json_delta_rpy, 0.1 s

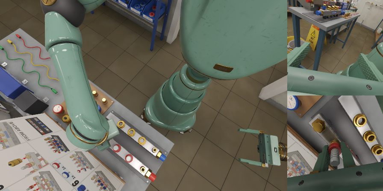R 460 -328 122, 1 0 -100, -69 72 -1, 26. L 327 215 54, 7 -97 -21, -99 -8 6, 110. Base. Camera 484 -210 673, -38 -5 -92, -26 96 6

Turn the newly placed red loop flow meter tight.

{"right": {"position": {"x": 0.5, "y": 0.1, "z": -0.2}, "rotation": {"roll": 0.0, "pitch": 0.0, "yaw": -12.6}, "grip": 0.00}}
